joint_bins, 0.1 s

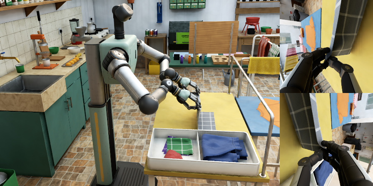R joints 56 43 -97 129 45 -85 50, 552 -120 160, 82 -1 -58, 58 -1 82, 0, tips 0 -8 145, 23 -4 144, 0 6 149, -23 -4 145. L joints 53 42 -95 128 52 -83 41, 552 115 158, 81 -1 -58, -58 0 -81, 0, tips 0 6 146, 23 0 145, 0 -8 149, -23 2 145. Torso joints 755. Base. Camera 484 -1654 869, -17 91 -37, 98 17 -4

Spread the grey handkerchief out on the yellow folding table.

144 126 104 129 135 126 138 0 128 128 128 128 128 128 128 128 128 128 128 128 141 128 109 130 128 127 142 0 128 128 128 128 128 128 128 128 128 128 128 128 127 128 128 128
